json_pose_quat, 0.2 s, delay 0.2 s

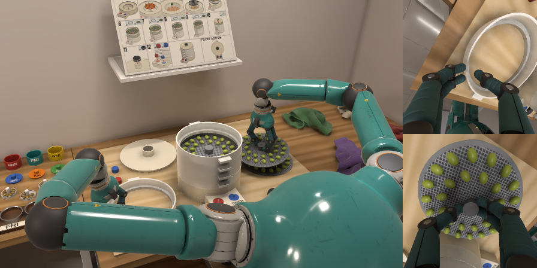R 564 -183 96, 2 -9 -100, -87 -50 3, 22, tips 0 -20 145, 12 19 147, -12 20 146. L 427 392 73, 15 -23 -96, 52 -80 28, 15, tips 0 17 145, 12 -15 147, -12 -15 147. Base. Camera -452 499 874, 78 -34 -52, -39 -92 1
{"right": {"position": [0.564, -0.183, 0.096], "rotation": [0.035, 0.864, -0.501, 0.034], "gripper": 0.022, "thumb": [0.000, -0.020, 0.145], "index": [0.012, 0.019, 0.147], "middle": [-0.012, 0.020, 0.146]}, "left": {"position": [0.427, 0.392, 0.073], "rotation": [0.135, 0.949, 0.282, 0.041], "gripper": 0.015, "thumb": [0.000, 0.017, 0.145], "index": [0.012, -0.015, 0.147], "middle": [-0.012, -0.015, 0.147]}, "base": [0.000, 0.000, 0.000]}

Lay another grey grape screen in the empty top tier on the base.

{"right": {"position": [0.566, -0.203, 0.187], "rotation": [0.029, 0.865, -0.500, 0.026], "gripper": 0.007, "thumb": [0.000, -0.013, 0.143], "index": [0.012, 0.013, 0.145], "middle": [-0.012, 0.014, 0.144]}, "left": {"middle": [-0.012, -0.015, 0.146]}}
